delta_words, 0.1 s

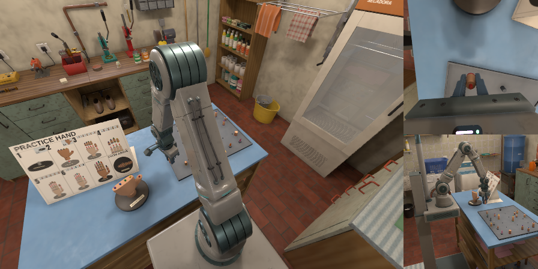R -158 679 450, 1 100 1, -73 0 68, 21. Base. Camera 776, 0 74 68, 100 0 0

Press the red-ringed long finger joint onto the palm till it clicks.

R left 52 up 26 near 35 tipnear 1 close 20 B500500500
